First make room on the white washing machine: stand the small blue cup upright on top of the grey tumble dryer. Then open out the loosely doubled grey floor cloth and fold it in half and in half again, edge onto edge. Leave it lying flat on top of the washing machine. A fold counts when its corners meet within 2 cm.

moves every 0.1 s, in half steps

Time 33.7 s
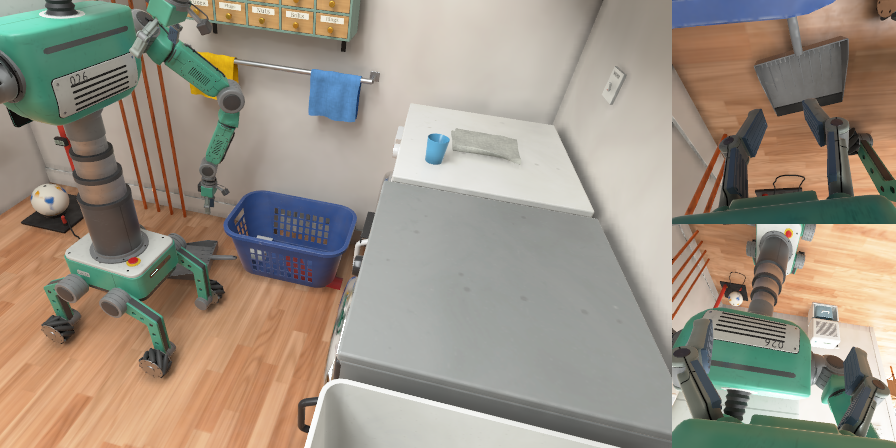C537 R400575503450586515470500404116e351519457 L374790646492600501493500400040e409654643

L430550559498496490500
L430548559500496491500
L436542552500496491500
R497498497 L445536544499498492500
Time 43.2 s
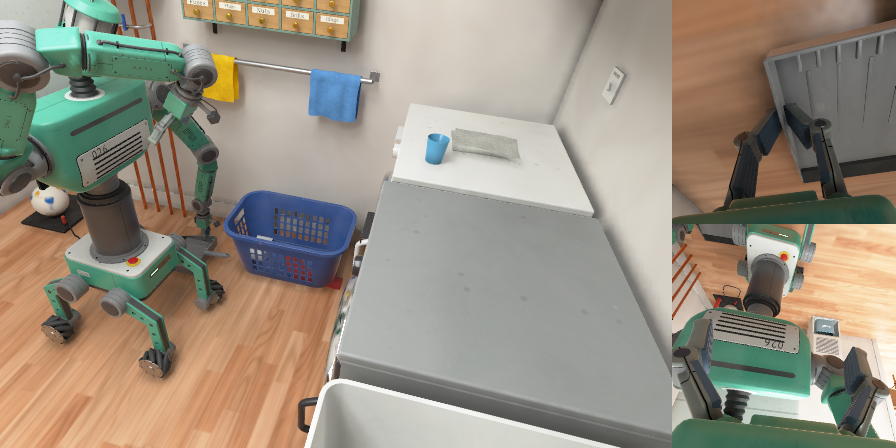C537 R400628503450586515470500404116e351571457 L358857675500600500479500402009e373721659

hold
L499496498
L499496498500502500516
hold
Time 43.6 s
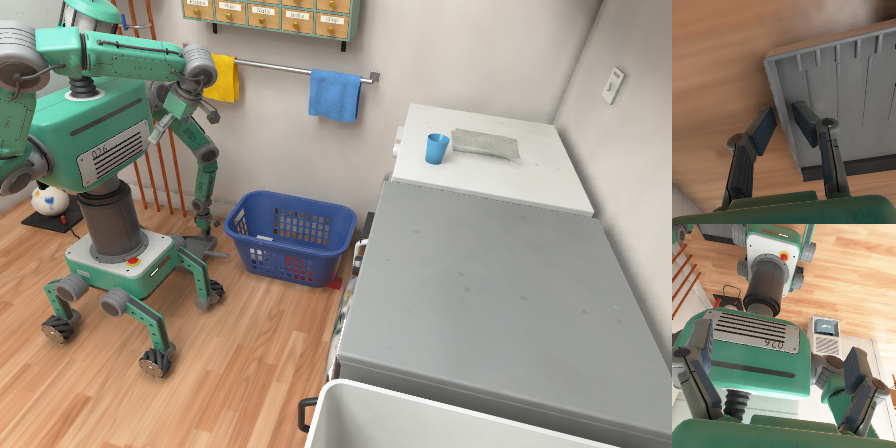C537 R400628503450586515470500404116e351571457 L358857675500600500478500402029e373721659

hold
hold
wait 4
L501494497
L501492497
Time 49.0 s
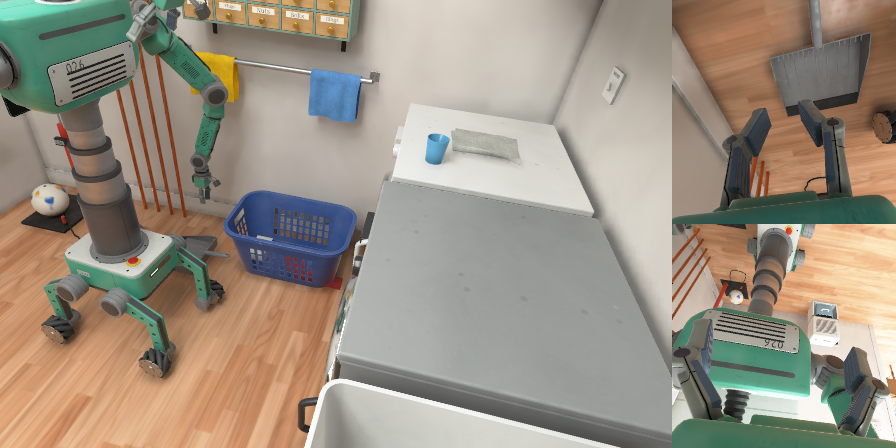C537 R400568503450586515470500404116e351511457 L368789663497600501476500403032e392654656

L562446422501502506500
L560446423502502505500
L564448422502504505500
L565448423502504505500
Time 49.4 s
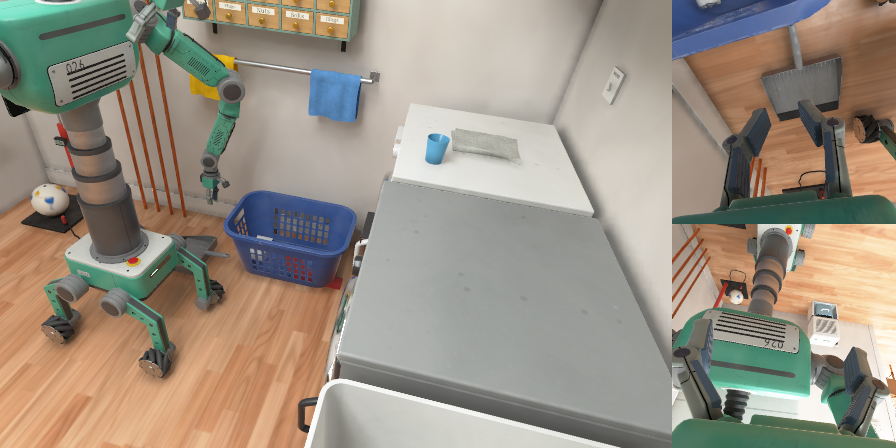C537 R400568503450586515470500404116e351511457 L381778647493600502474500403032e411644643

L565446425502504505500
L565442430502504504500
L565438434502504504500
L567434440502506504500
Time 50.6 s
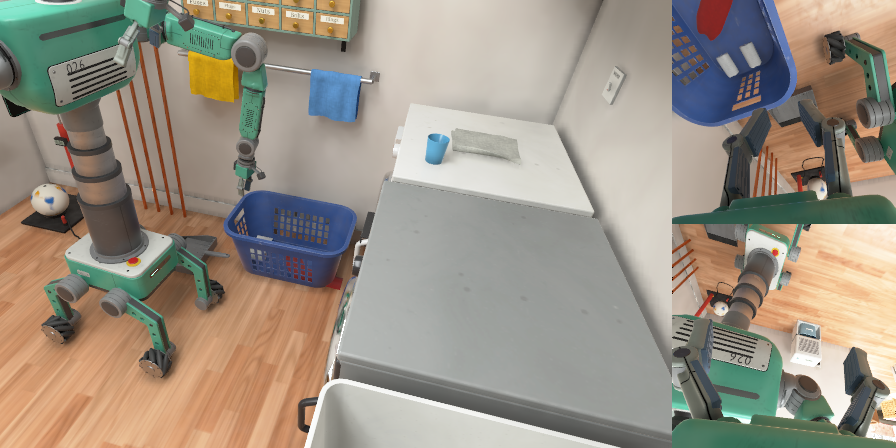C537 R396577487463592510483504402116e340509444 L426738609488599505462501407032e436599602

R471546405501478473500e443514416 L555424447499508498500
R471546405500480471500e438520418 L550418445499506498520
R470546408500480471500 L541412445498506496500
R470544408501480473500 L532410444498506495530
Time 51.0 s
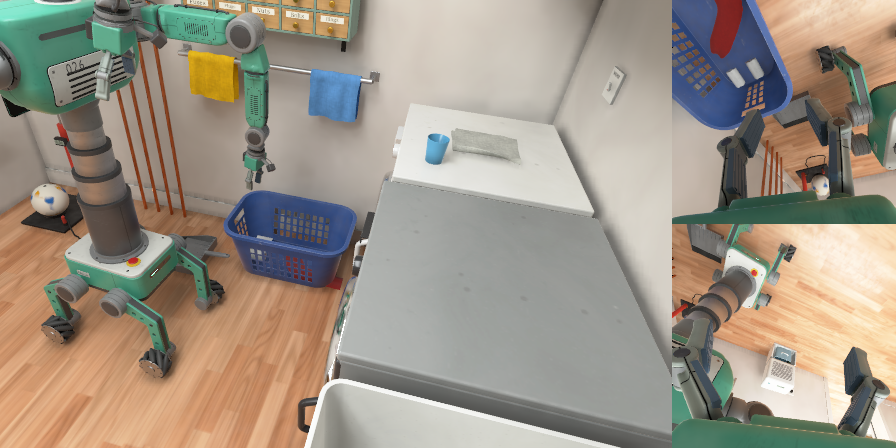C537 R390587467481598507500507400116e326513426 L437721598490599505457501409052e435582594

R470546408499478474500e434558405 L528408444495506493500
R472546407499478474500e438594383 L528406444495506493514
R472546407499480474500e435626378 L530406445497506493500
R472546407500480471500e429646389 L530406443498506495515
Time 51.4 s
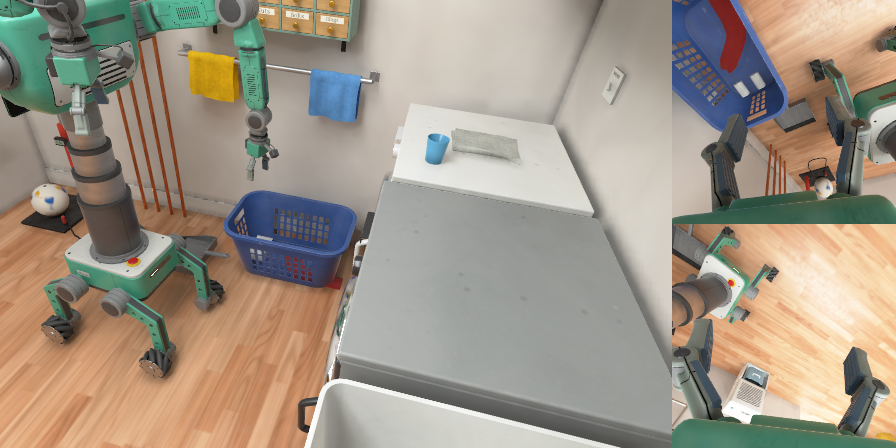C537 R385598447500600507517507402116e311532402 L444701586496600503453500411079e430563587

R473546409500480471500e426662406 L528408444496506495500
R473542414499480474500e426662432 L529408446495506493515
R476540421499482478500e429642459 L528408448497506493500
R481532436498486481500 L525408447495506493512
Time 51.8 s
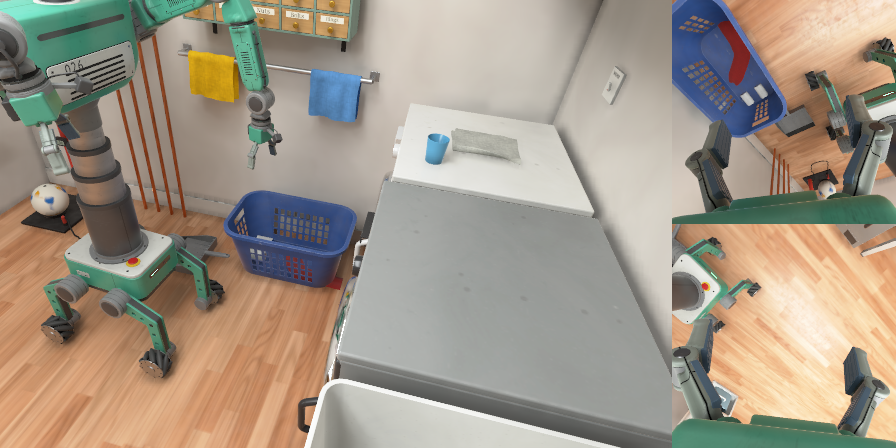C537 R379608428518598510532503405116e294566387 L450681574500600501450501414106e422547582

R486520458499490487500 L517406449495506493500
R490510476497494493500 L507406451495504493500
L492406451494506492500
L479406452494506492500
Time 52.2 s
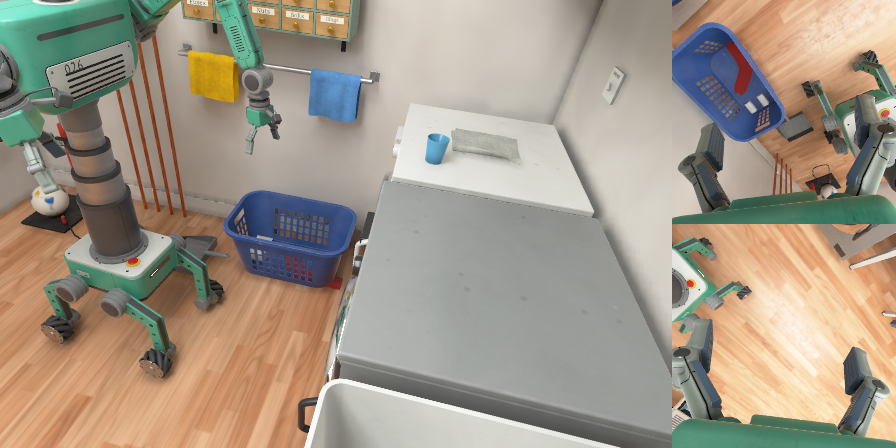C537 R377612421524597510537500407116e287577386 L451661562506600497446501416116e412532580

L471406454492506492500
R499496503 L468406453492506492500
L466404452491506491500
L466404452493506490500
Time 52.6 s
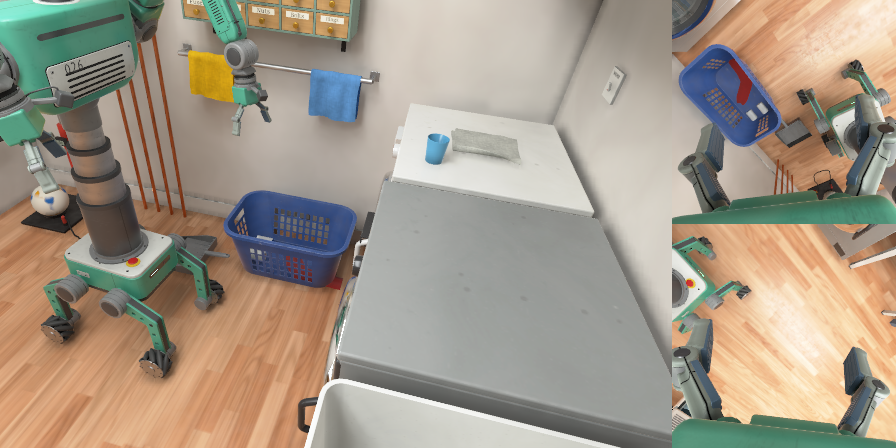C537 R377612421524597509537500407116e287577386 L445641552513599492442500418116e396518580

L466404454494506492500
L467408455492506492500
L469418459492506492500
L475432467495506493500
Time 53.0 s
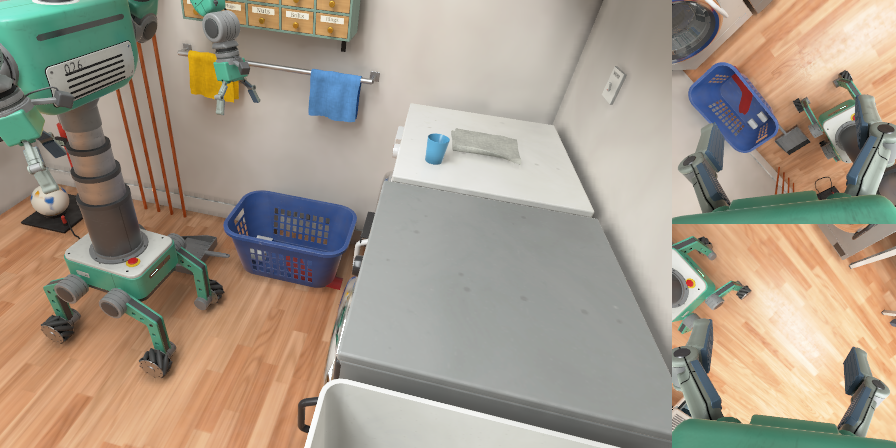C537 R377612421524597509537500407116e287577386 L438622541519597486439501421116e379508582

L482452479497504497500
L490470487497502499500
L496486495
hold
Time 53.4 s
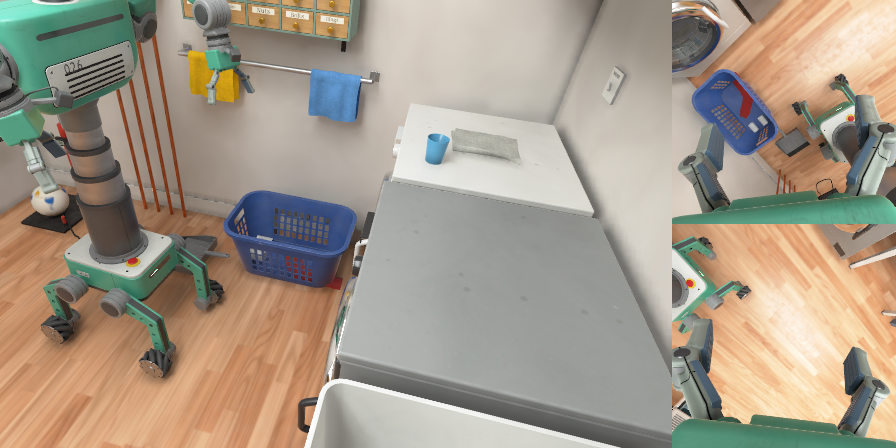C537 R377612421524597509537500407116e288577386 L435615538520597485437501422116e374505583

hold
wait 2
R499494503 L498498505
R499492503 L499498507
hold
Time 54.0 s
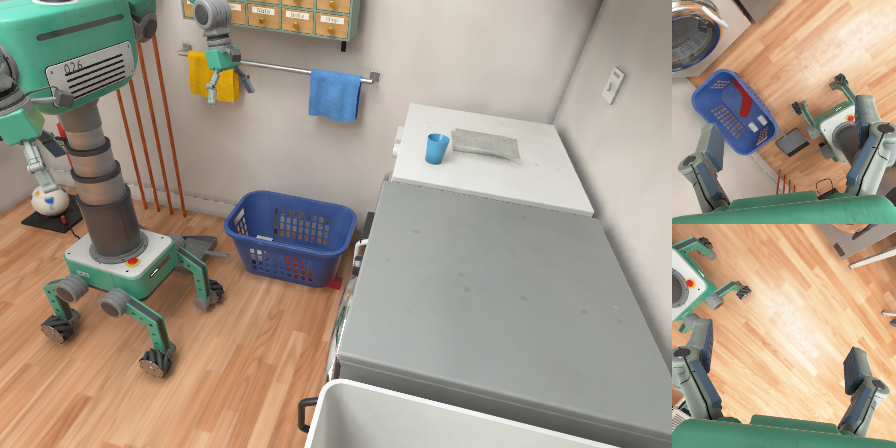C537 R377611421524597509537500407116e288576386 L436615538520597484437501422116e374505583

hold
hold
R498496501 B501500500
B505500501
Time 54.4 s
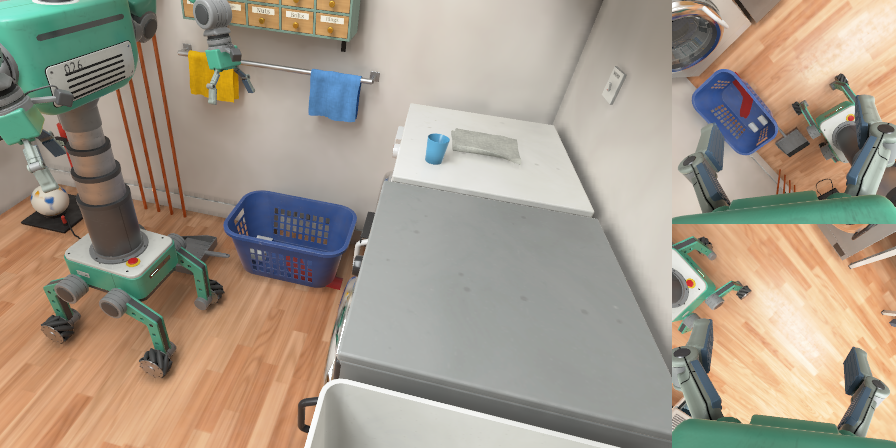C537 R377611421524597509537500407116e288576386 L436615538520597484437501422116e374505583

B514501502
B524502503
B533503504
B541503505
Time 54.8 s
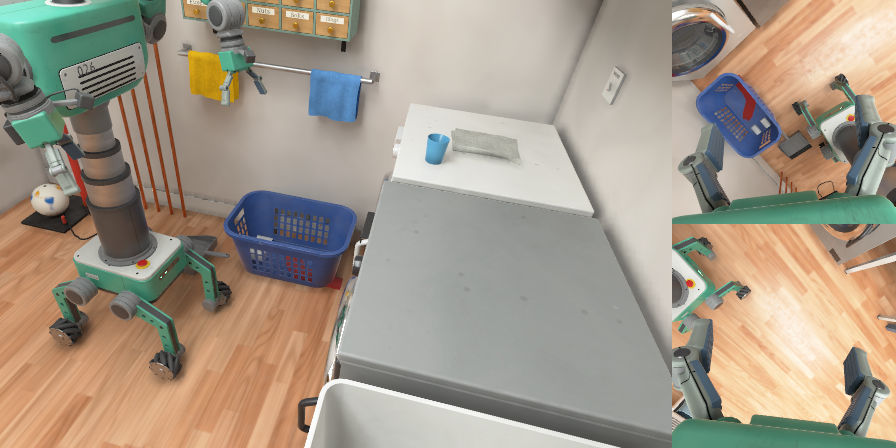C537 R390611419524597510538500408116e298576383 L447616537520597485438501421116e383505582

B549503505
B556504506
B562504508
B566505508
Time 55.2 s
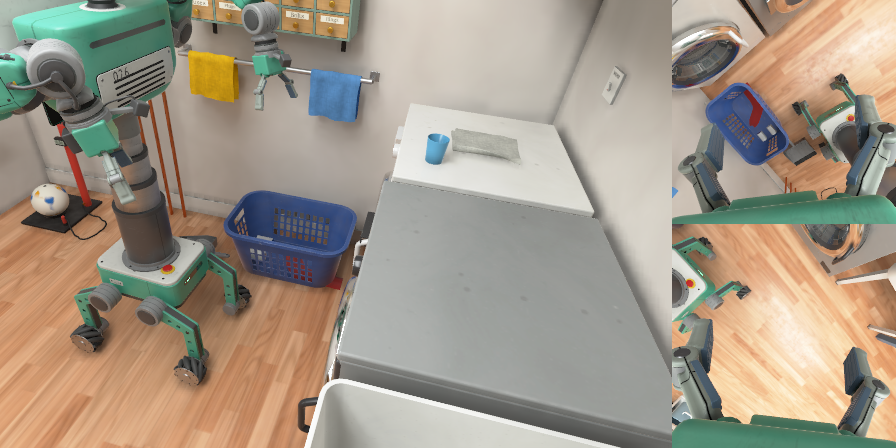C537 R416611415524597510540500408116e324576378 L471615534521597485440501420116e405505578

B568505508
B570505509
B570505509
B569505508
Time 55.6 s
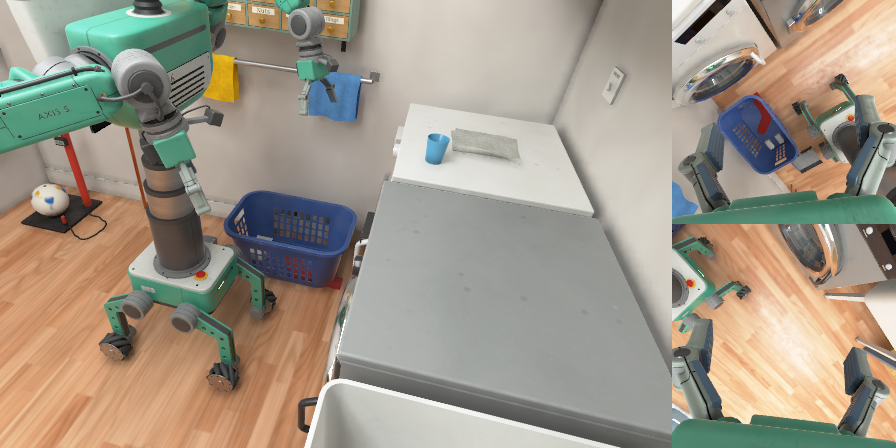C537 R449611410523597511542500409116e357576371 L500616531521597486442500419116e433505573

B566505508
B562505508
R497496503 B557504507
B551504506
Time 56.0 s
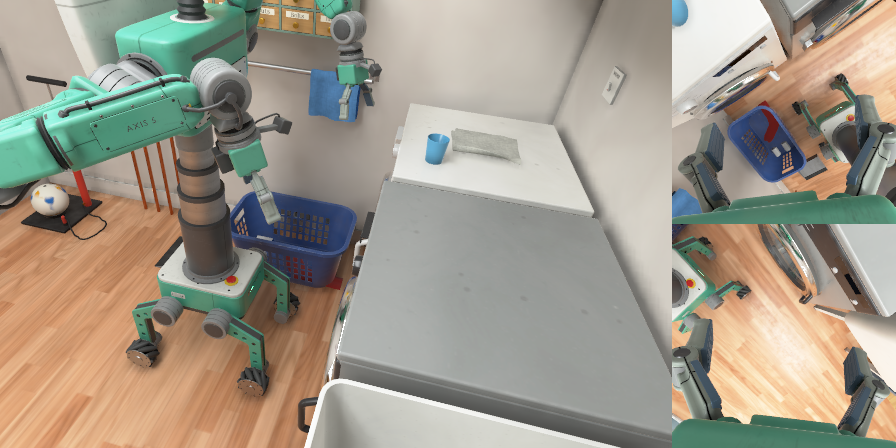C537 R477611408523597511544500410116e387577366 L526616530521597486444500417116e458505570

B544503505
B536502505
B527502504
B518501502
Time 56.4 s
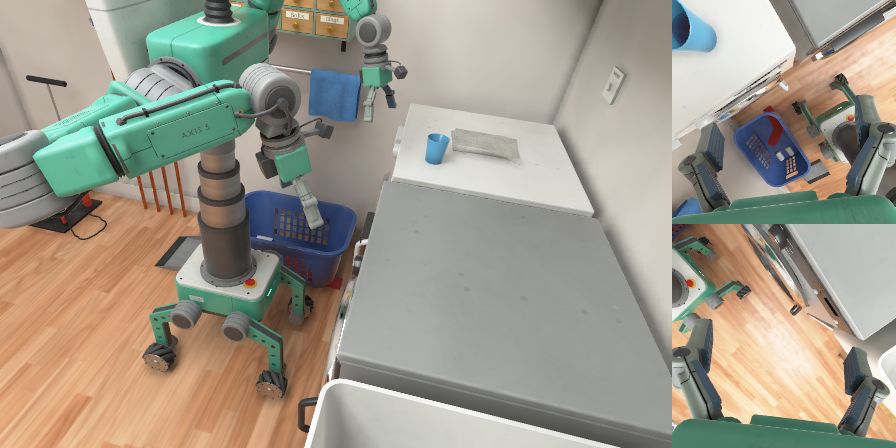C537 R493611406523597512545500411116e405577364 L540616529521597486445500417116e474505568

B509501501
B508501503
B518503508
B534505514
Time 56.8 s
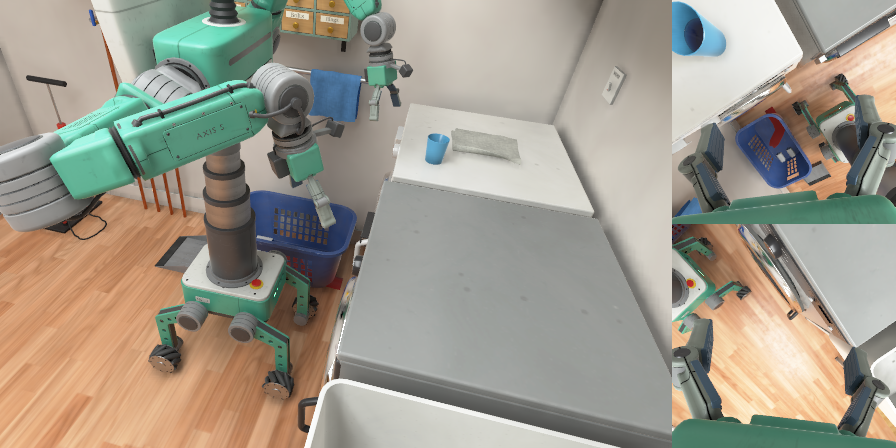C537 R500610407524596512547499412116e413577363 L545615530523597487446501416116e479505568

R511500504501500502500 B547508519
B555510522
B556510523
R495494504 B551509521
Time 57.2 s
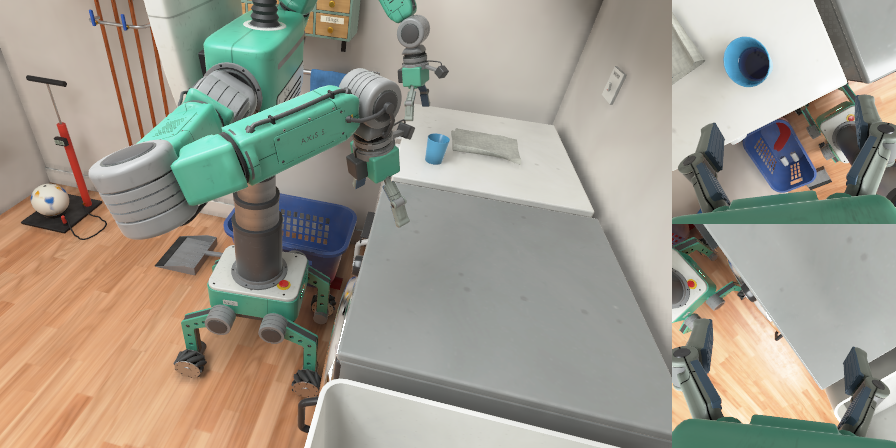C537 R532611412522597514553500415116e445576362 L569616538522597488452500412116e498505571

B541506517
B528504512
B512501506
hold
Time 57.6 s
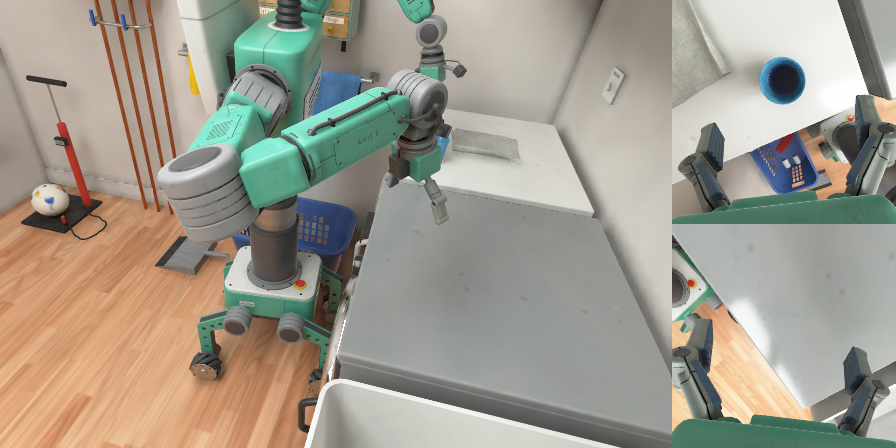C537 R546611414521597514555500417116e464577362 L579616541522597489454500411116e509505573

hold
hold
hold
hold
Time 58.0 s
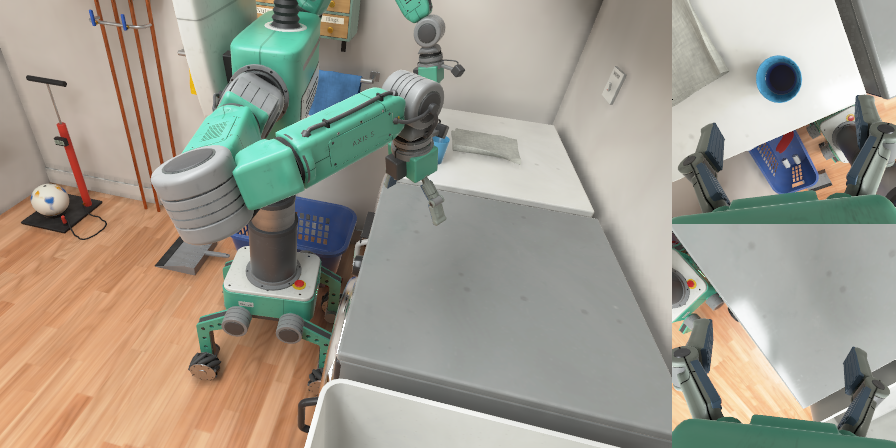C537 R545611414522597515555500416116e463577362 L578616541523597489454501411116e509505573

hold
hold
hold
hold
